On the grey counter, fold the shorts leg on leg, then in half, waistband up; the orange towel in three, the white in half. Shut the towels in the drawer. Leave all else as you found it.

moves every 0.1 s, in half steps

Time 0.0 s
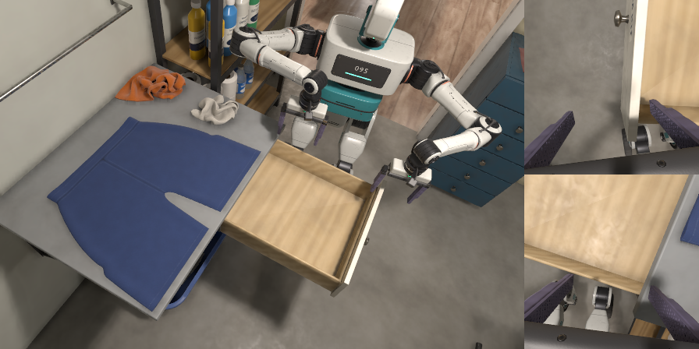C556 R566748459500600500404500528128e510689508 L654766414500600500404500528128e720709449

hold
R500496500 L500496500
R500484500e500484500 L500484500e500484500
R500470500e500468500 L500470500e500468500
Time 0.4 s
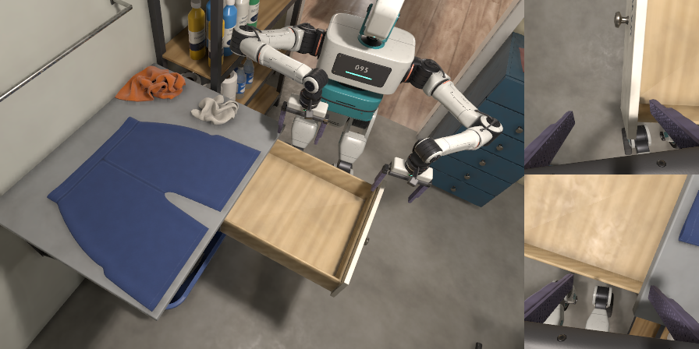C556 R566746459500600500404500528128e510688508 L654763414500600500404500528128e720707449

R500458500e500460500 L500458500e500460500
R500450500e502456501 L500450500e498458499
R500454500e502458501 L500454500e498458499
R500464500e500464500 L500464500e500464500
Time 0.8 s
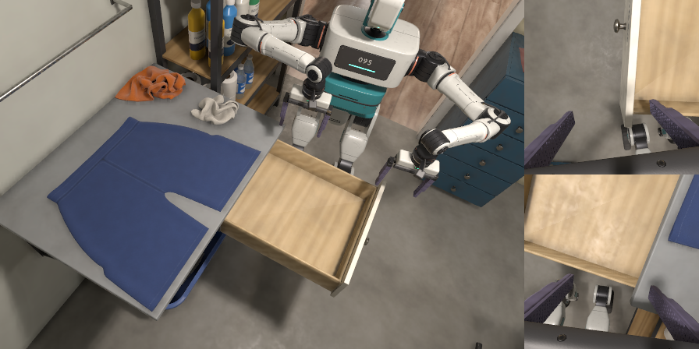C556 R566736459500600500404500528128e510678508 L654753414500600500404500528128e720698449

R500466500e498466499 L500466500e500464500
R500460500e500462500 L500460500e500460500
R500464500e500462500 L500464500e500462500
R500464500e500462500 L500464500e500464500
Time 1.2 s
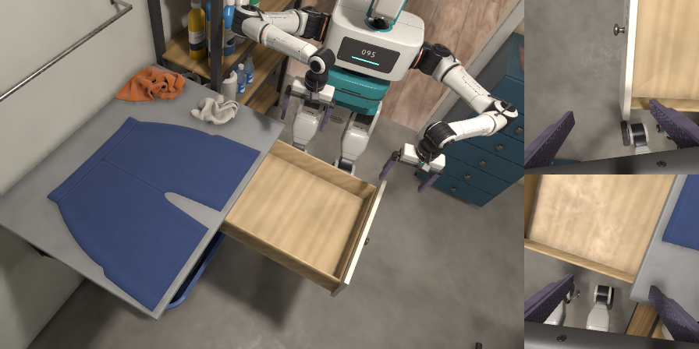C556 R566727459500600500404500528128e510670508 L654745414500600500404500528128e720690449

R500464500e500462500 L500462500e500462500
R500462500e500462500 L500462500e500462500
R500464500e500464500 L500464500e500464500
R500472500e498468499 L500474500e500468500
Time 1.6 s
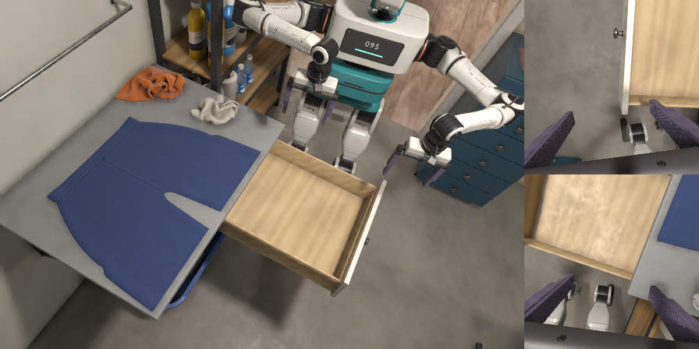C556 R566719459500600500404500528128e510661508 L654737414500600500404500528128e720681449

Re498480499 L500488500e500480500
R500498500
hold
hold
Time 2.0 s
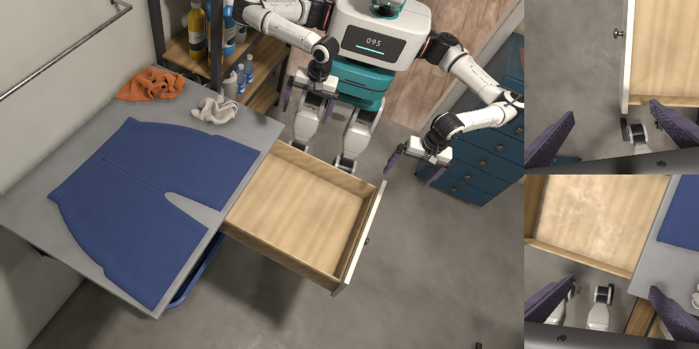C556 R566719459500600500404500528128e510659508 L654736414500600500404500528128e720679449

hold
R493490500499506502500
R486482499499512502500
R480474500498518503500
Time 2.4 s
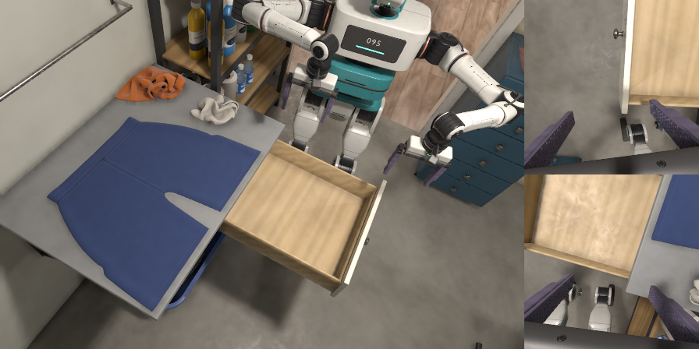C556 R564716459499600499406499534128e509658509 L654736414500600500404500528128e720679449

R474468501498524503500
R472464501498526503500
R470464500496526505500
R470464500496526505500
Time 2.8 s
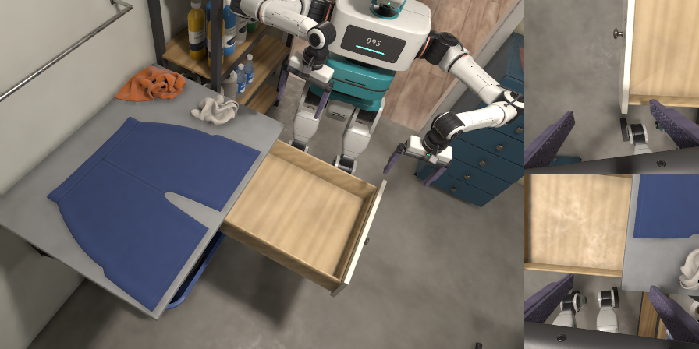C556 R557708459496600497415498552128e508655513 L654736414500600500404500528128e720679449

R472464501496526505500
R472464501496528505500
R470464500498528503500
R470464500498526503500e501478516
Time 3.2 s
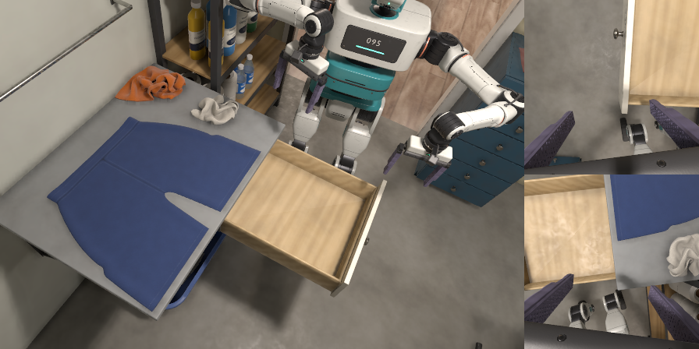C556 R551700459492600496428497569128e508652516 L654736414500600500404500528128e720679449

R472466501496526505500e504470518
R472464501496526505500e507468520
R472464501496526505500e507472518
R470464500496526505500e508472516
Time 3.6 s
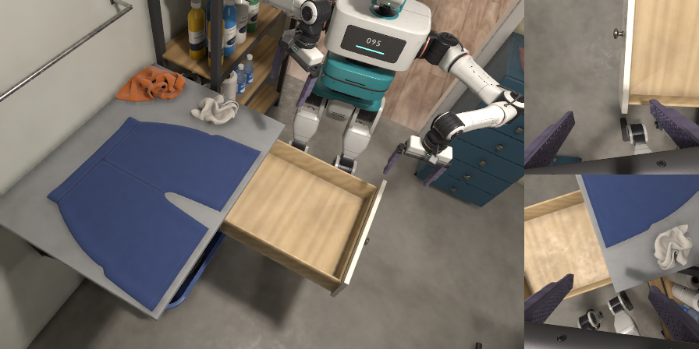C556 R544692459488599495444497583128e509645520 L654736414500600500404500528128e720679449

R470464500496526505500e511468518
R472464501498526503500e513466520
R472464501498526503500e516464519
R472464501496526505500e516466519
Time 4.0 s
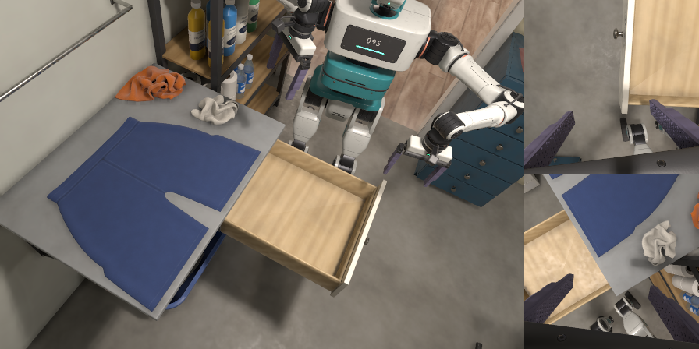C556 R538684459485599496462498592128e511638524 L654736414500600500404500528128e720679449

R472464501496526505500e517468517
R469464502496526505500e514476511
R472466501496524505500e511484506
R477472501496520505500
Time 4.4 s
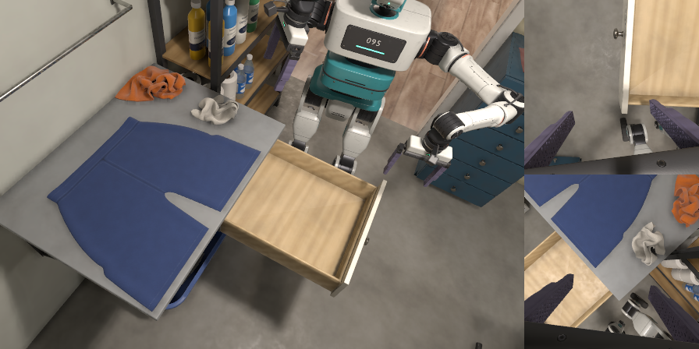C556 R531676459481598496480500598128e514633527 L654736414500600500404500528128e720679449

R484480501498514503500
R492490501499508502500
hold
hold
hold
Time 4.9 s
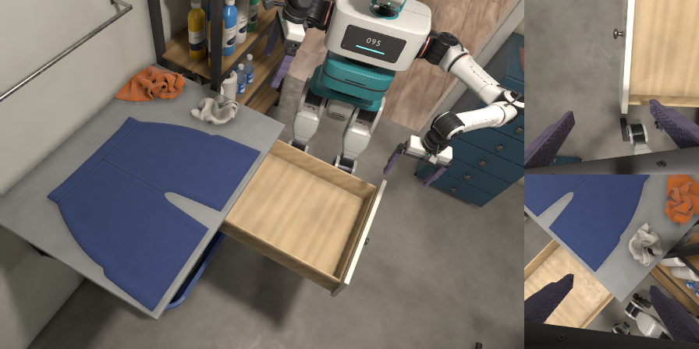C556 R530674459479598497486500599128e515632527 L654736414500600500404500528128e720679449

L502508491499500504460
L503516482498500509460
L505524474499502514460
L504532468500502517500
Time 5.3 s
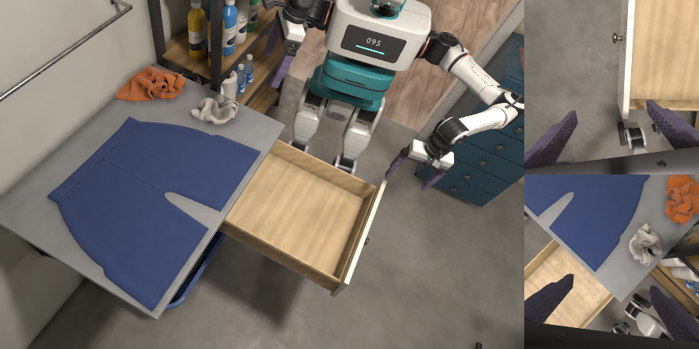C556 R530674459479598497485500599128e515632527 L655739411494600500404494529107e722681450

L501536468499502519460
L498536469497502520460
L496534472497502520460
L495534474499500519460
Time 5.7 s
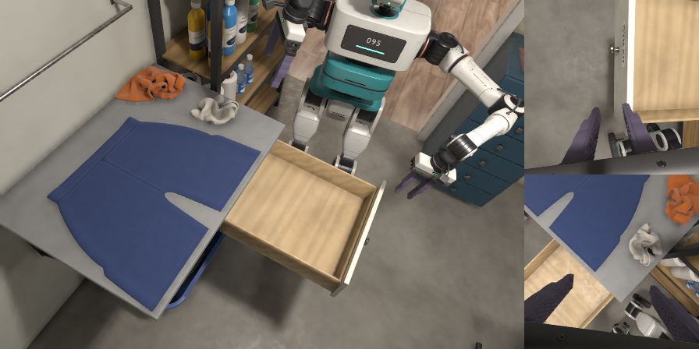C556 R530674459479598497485500599128e515632527 L654747404479598499407480531027e726686453

L493536475499500519472
L492538477496502519500
L493538480496502515500
L491538481499500512500
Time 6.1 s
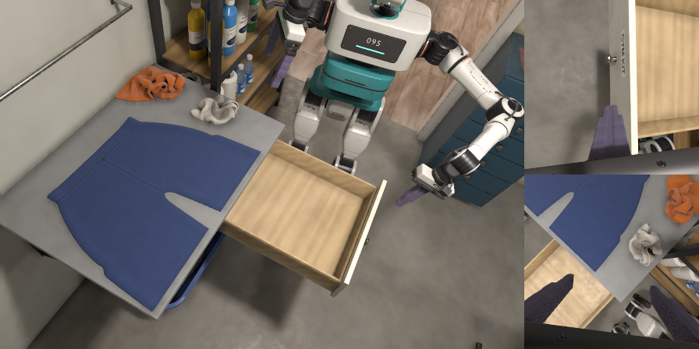C556 R530674459479598497485500599128e515632527 L653756399466594498411468532000e728691455

L486538485
L487540488
L486540489
L483542490
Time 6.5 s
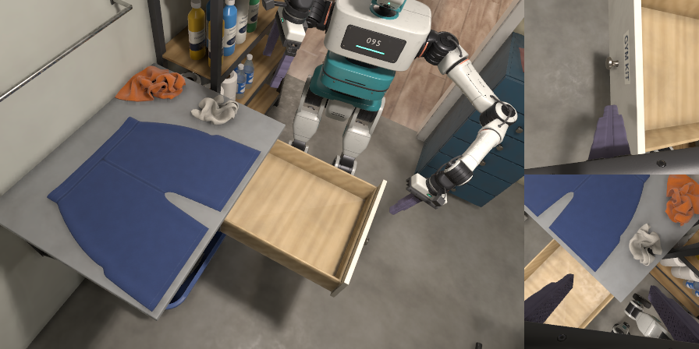C556 R530674459479598497485500599128e515632527 L650765395463593498412466532000e724695453

L479542492
L478540493
L482534497
L487524498
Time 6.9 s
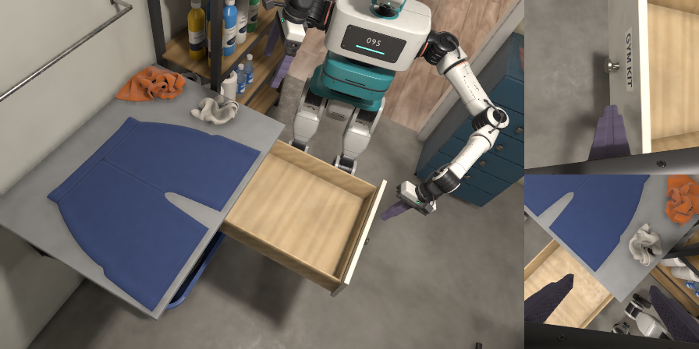C556 R530674459479598497485500599128e515632527 L645773394463593498412466532000e719699451

L494512498
L497504500
hold
hold
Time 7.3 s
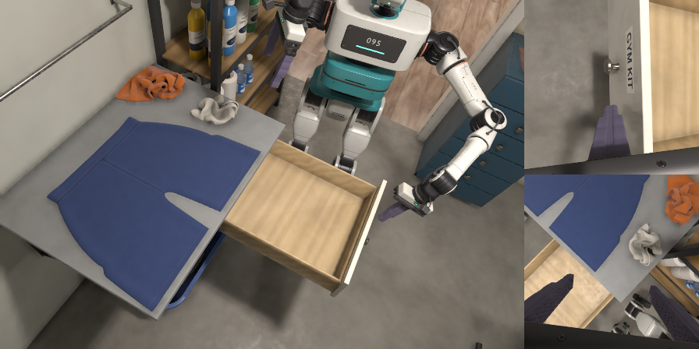C556 R530674459479598497485500599128e515632527 L645775394463593498411466532000e719700451

L492498504
L481498509500502503500
L471500516
L466500519500500503500
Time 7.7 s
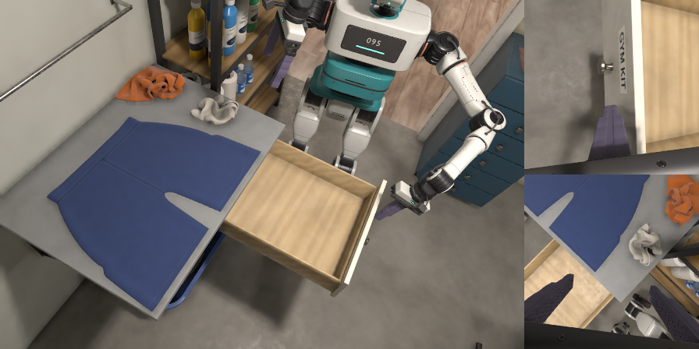C556 R530674459479598497485500599128e515632527 L641775396462593498412465532000e718701451

L463500520500500503500
L456500522502502504500
L455500524502500504500
L456500522502500504500e486500495
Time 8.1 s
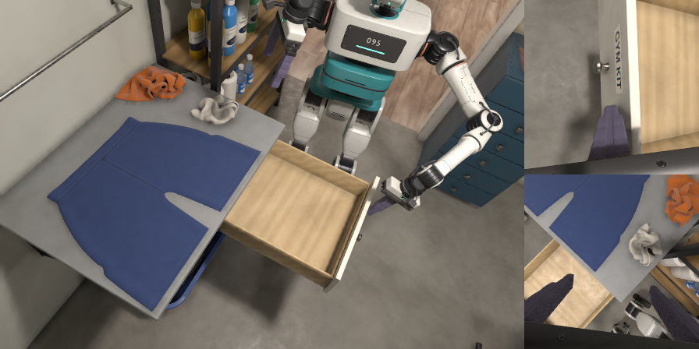C556 R530674459479598497485500599128e515632527 L633775400461592498413463532000e715702450

L459500522502502504500e486500495
L459500522502502504500e486502495
L456498522501500506500
L458498523501500506500
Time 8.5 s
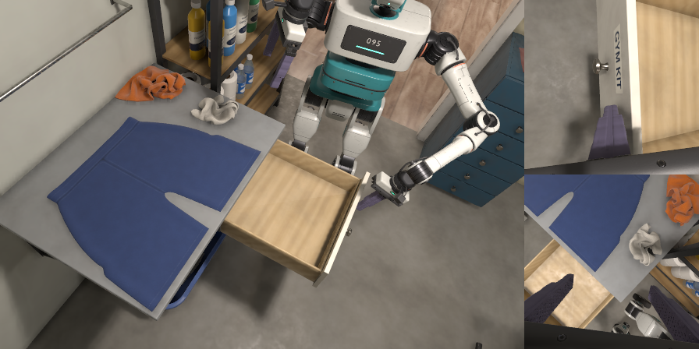C556 R530674459479598497485500599128e515632527 L624775405458591499414461532000e712702449

L459498522
L458498523502502504500
L458498523502502504500
L459498522504500505500
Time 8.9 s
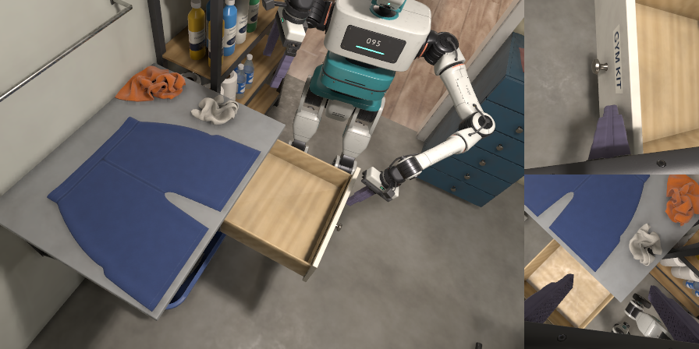C556 R530674459479598497485500599128e515632527 L615775409456590500415459533000e708703448

L459498522
L459498522502500504500
L458498523501502506500
L459498522501502506500
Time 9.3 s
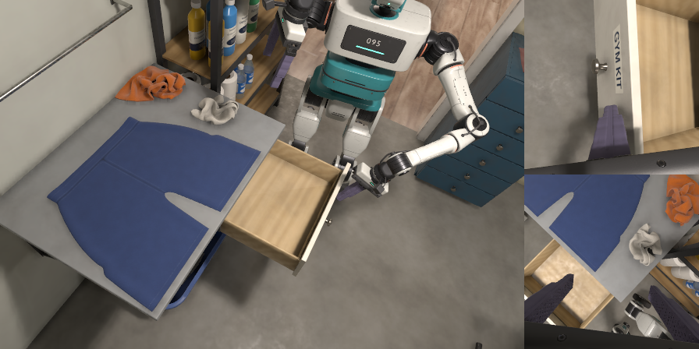C556 R530674459479598497485500599128e515632527 L607775414454589501416456532000e704704447

L459498522
L459498522502500504500
L459498522
L461496523501502506500
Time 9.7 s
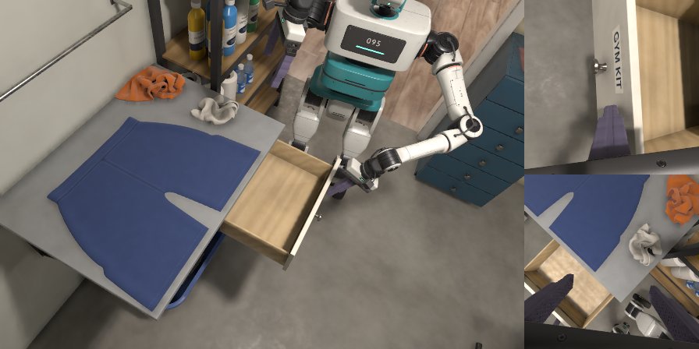C556 R530674459479598497485500599128e515632527 L598775418452588502417454532000e699706446

L461496523501502506500
L459498522502500504500
L459498522502500504500
L462498521502502504500
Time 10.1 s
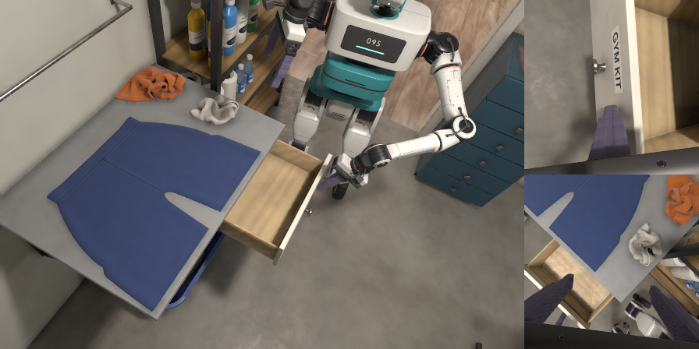C556 R530674459479598497485500599128e515632527 L589775423449586502419451532000e693707446

L462498521504502505500
L459498522
L458498523501500506500
L459498522501500506500
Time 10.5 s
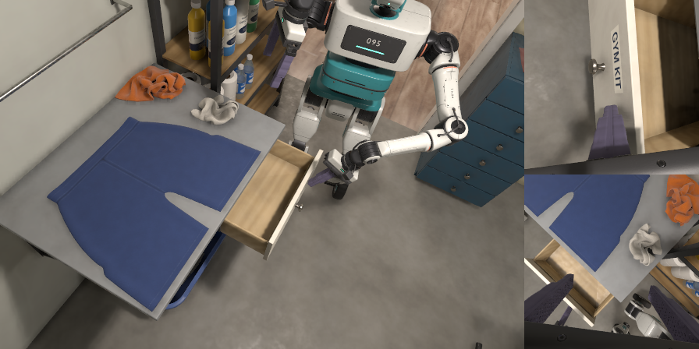C556 R530674459479598497485500599128e515632527 L580775427447585504420449532000e688708446

L462498521
L462498521502502504500
L461498523501502506500
L461498523501500506500
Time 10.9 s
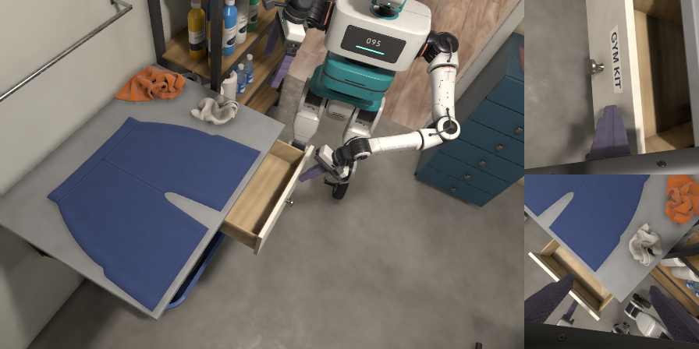C556 R530674459479598497485500599128e515632527 L572775431445583504422447533000e682710446

L461498523502500504500
L461498523502502504500
L461498523502502504500
L461498523502500504500
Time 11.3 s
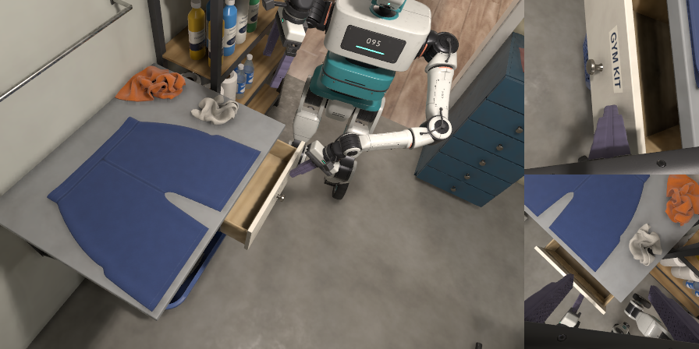C556 R530674459479598497485500599128e515632527 L563775436443582505423444532000e675711447

L459498522502500504500
L461498523502502504500
L469498519502502504500
L478498513
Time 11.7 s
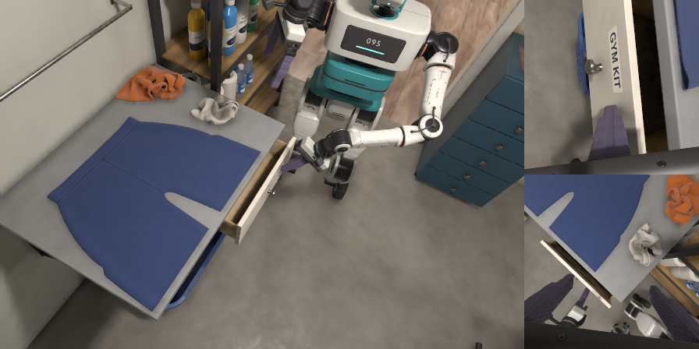C556 R530674459479598497485500599128e515632527 L555775440441581506425442532000e668712449

L490498507
hold
hold
L499500502
L495500504
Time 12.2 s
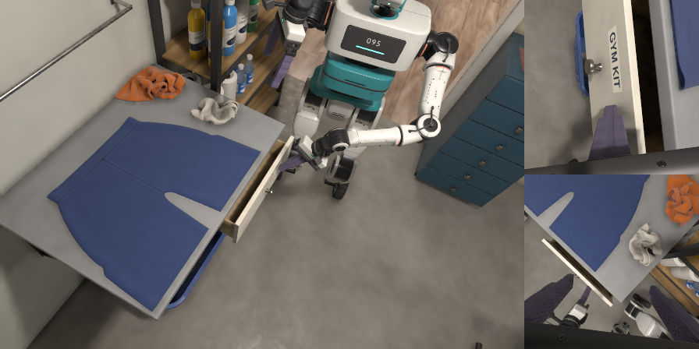C556 R530674459479598497485500599128e515632527 L554775441441580507425442532000e667712449

L492500504
L489500504
L488500506
L488500506
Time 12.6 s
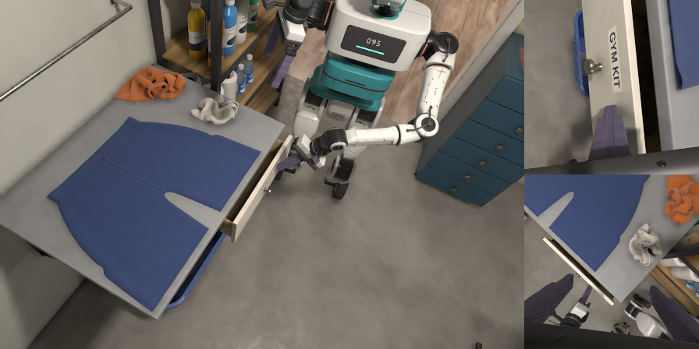C556 R530674459479598497485500599128e515632527 L552775442441580507425442532000e665712450

L489500504
L489500504
L489500504
L489500504
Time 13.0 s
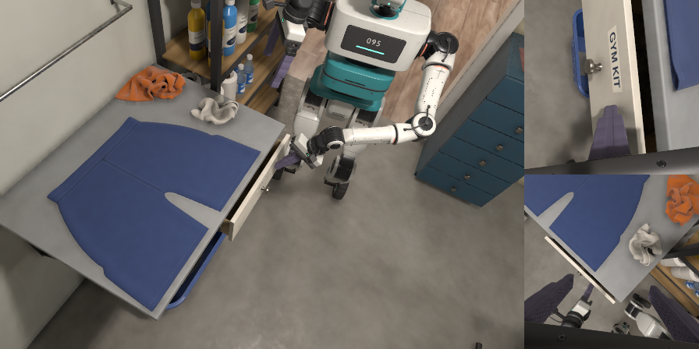C556 R530674459479598497485500599128e515632527 L549775443441580507425442532000e663712450

L489500504
L489500504500498503500
L489500504
L489500504
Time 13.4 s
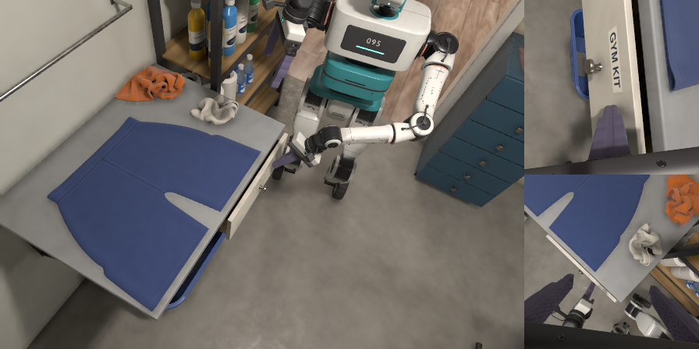C556 R530674459479598497485500599128e515632527 L547775444440580506426441532000e662712451

L488500506
L489500504
L489500504
L489500504
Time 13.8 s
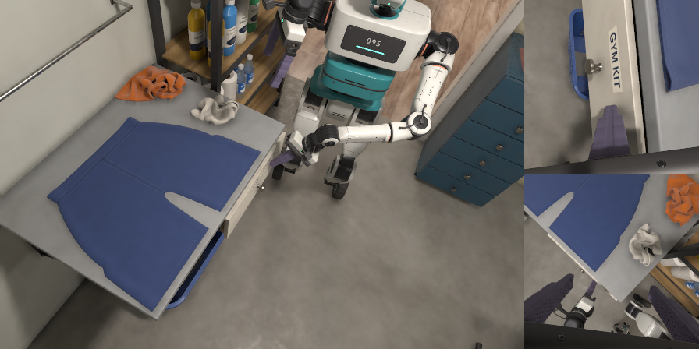C556 R530674459479598497485500599128e515632527 L545775445440580506425441532000e659712452

L488500503
L488500503
L489500504500500500500
L489500504
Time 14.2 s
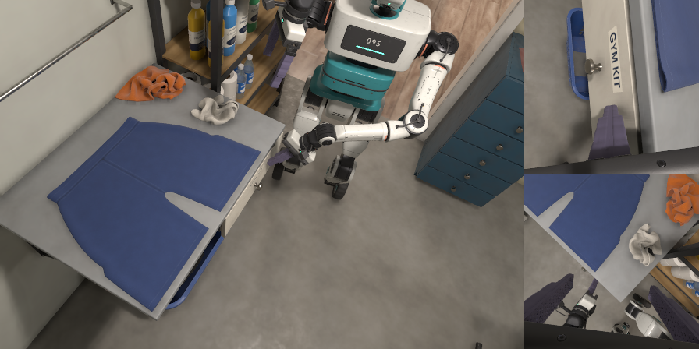C556 R530674459479598497485500599128e515632527 L543775447440580507425441532000e657712453

L489500504
L488500503
L484500505
L498500499
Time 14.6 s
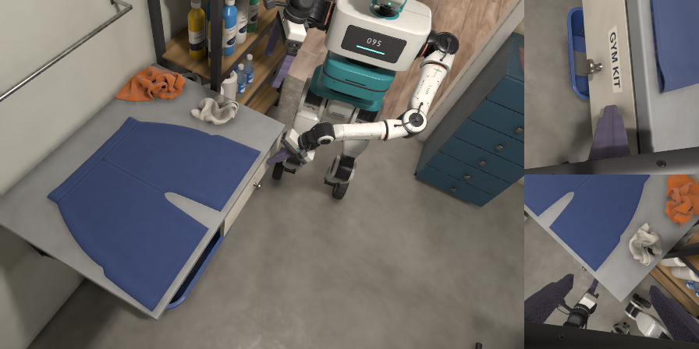C556 R530674459479598497485500599128e515632527 L542775447441580507425442532000e655711453

hold
hold
hold
hold
hold
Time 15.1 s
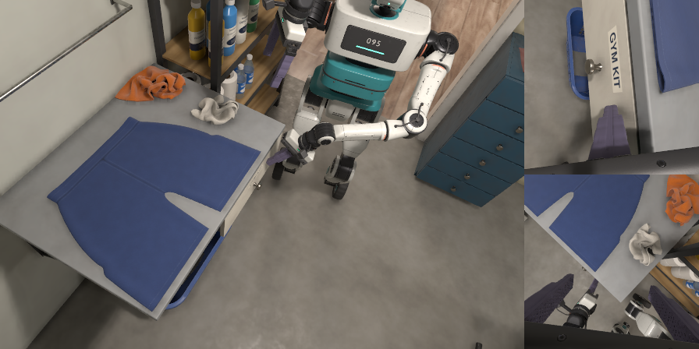C556 R530674459479598497485500599128e515632527 L542775447440580507425442532000e656712453

L512494491
L529484481
L549478471
L558472468
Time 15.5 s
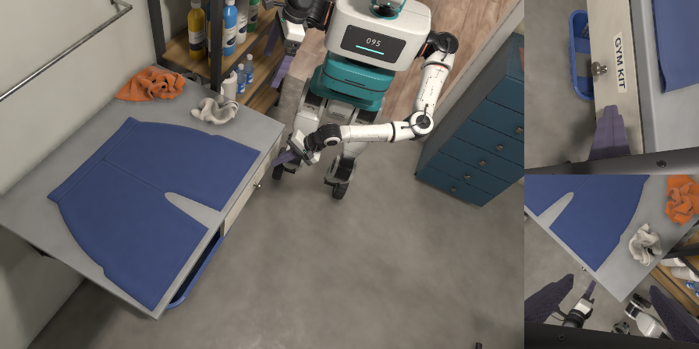C556 R530674459479598497485500599128e515632527 L548771444440580507426441532000e663710450

L555468473504496498500
L547466480508490496510
L542466487511484496509
L542466491512482494512
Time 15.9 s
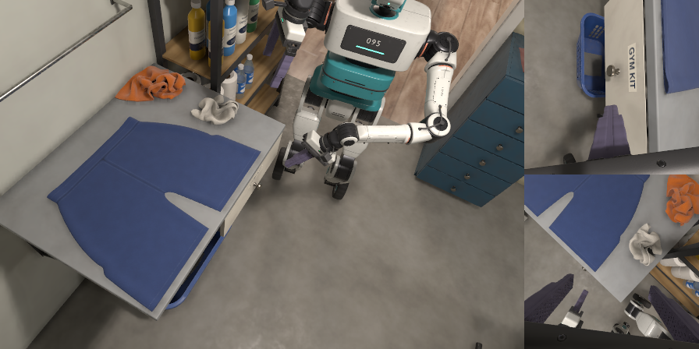C556 R530674459479598497485500599128e515632527 L559764439441580506422441523000e673707446

L540466493513480492500
L539466494515478494517
L540466497515478494500
L540466497515480494505
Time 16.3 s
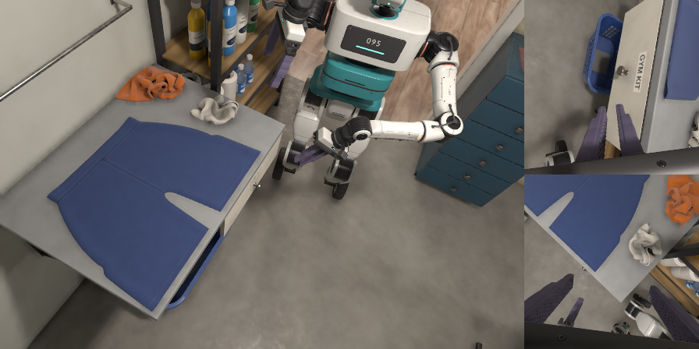C556 R530674459479598497485500599128e515632527 L568756438444583505417444504017e681702444

L538464499515480494500
L538464503513480492505
L538464506513480492500
L537464507515478494505
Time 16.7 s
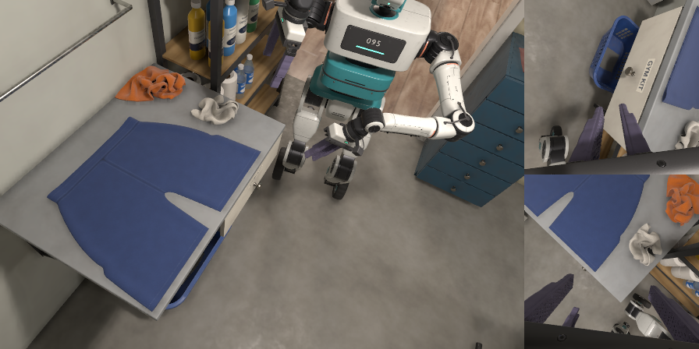C556 R530674459479598497485500599128e515632527 L577748438447585505416448484027e687698443

L536464509515478494500
L536462512515480494505
L535462513513480492500
L534462518513480492505
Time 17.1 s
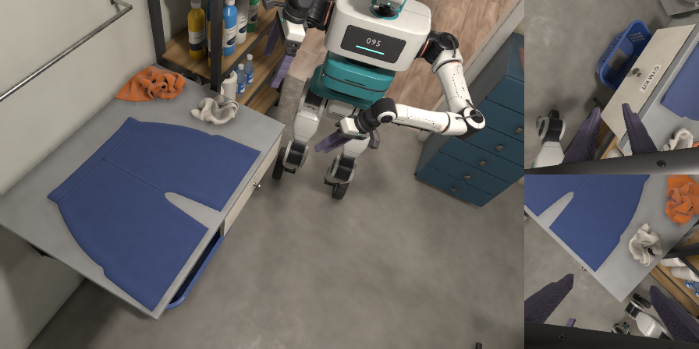C556 R530674459479598497485500599128e515632527 L585739441450587505418455465037e692693442

L533462519515480494500
L532462521515478494505
L531462525515478494500
L530460530515480494505
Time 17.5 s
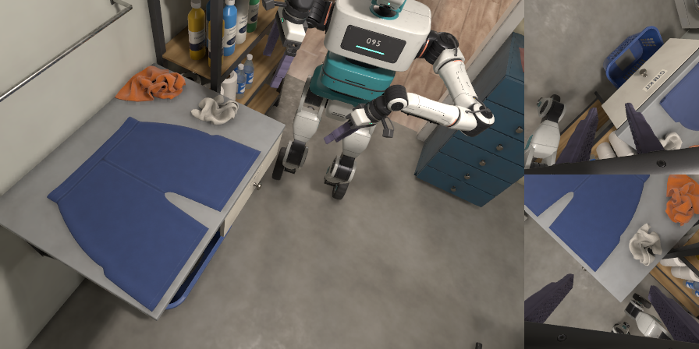C556 R530674459479598497485500599128e515632527 L592731446453588507423464447047e697688442

L528460533513480492500
L527460535513480492505
L526460539515480494500
L525460541515478494505
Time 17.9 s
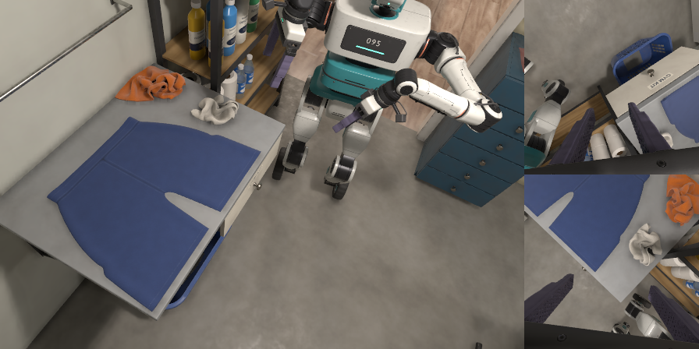C556 R530674459479598497485500599128e515632527 L598722454456590509432473432057e699683442

L522458544515478494500
L520458547514480495500
L516468542511484496500
L513478530508490496500
